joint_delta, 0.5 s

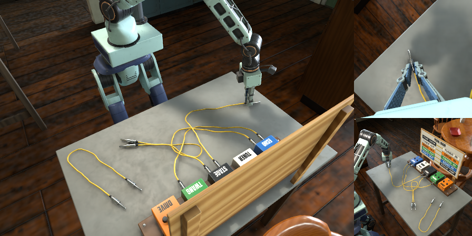R joints -23 53 12 86 -8 34 -26, 537 334 23, 8 15 -99, 88 -47 0, 12. Torso joints 390. Base. Camera 1004 -338 769, -56 35 -75, 55 83 -2

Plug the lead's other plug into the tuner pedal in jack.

R513425475530528535567488 B500500500
